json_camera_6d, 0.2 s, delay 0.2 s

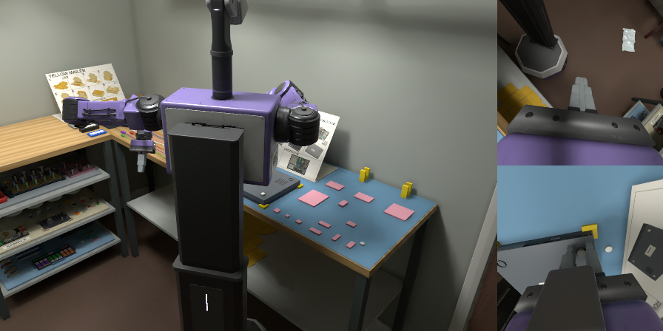R -25 -42 1845, -2 89 45, 69 -31 65, 23. L -446 18 1648, -5 99 -13, -100 -4 6, 0. Base. Camera 840, 1 -89 -45
{"right": {"position": [-0.025, -0.042, 1.845], "rotation": [-0.721, -0.321, 0.614, 0.692, -0.312, 0.650], "gripper": 0.023}, "left": {"position": [-0.446, 0.018, 1.648], "rotation": [-0.049, -0.135, -0.990, -0.998, -0.044, 0.055], "gripper": 0.000}, "base": [0.000, 0.000, 0.000]}

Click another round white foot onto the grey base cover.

{"right": {"position": [-0.025, -0.051, 1.841], "rotation": [-0.721, -0.320, 0.614, 0.692, -0.312, 0.650], "gripper": 0.023}, "left": {"position": [-0.446, 0.018, 1.648], "rotation": [-0.049, -0.135, -0.990, -0.998, -0.044, 0.055], "gripper": 0.000}, "base": [0.000, 0.000, 0.000]}
